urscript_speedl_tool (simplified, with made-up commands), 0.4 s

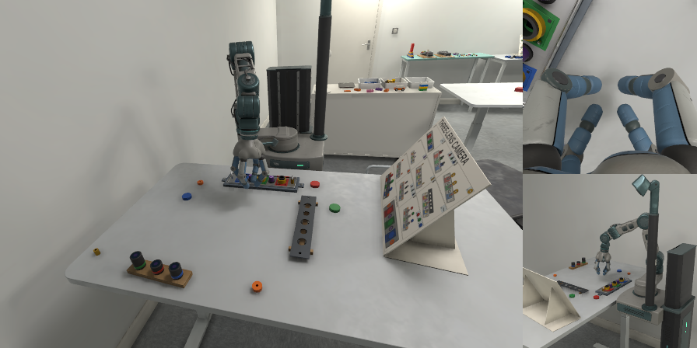R -74 484 756, -7 98 -17, -38 -18 -91, 36, tips 0 -27 157, 27 0 157, 0 28 157, -28 0 157. Base. Camera 568, -3 52 86, 100 7 0

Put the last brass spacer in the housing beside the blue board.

speedl(in_tool([-0.128, 0.159, 0.031, -0.22, -0.03, 1.06]), a=5)
rq_move(197)
set_thumb([0.000, 0.000, 0.000])
set_index([0.000, 0.000, 0.000])
set_middle([0.000, 0.000, 0.000])
set_ring([0.000, 0.000, 0.000])
set_base([0.000, 0.000, 0.000])
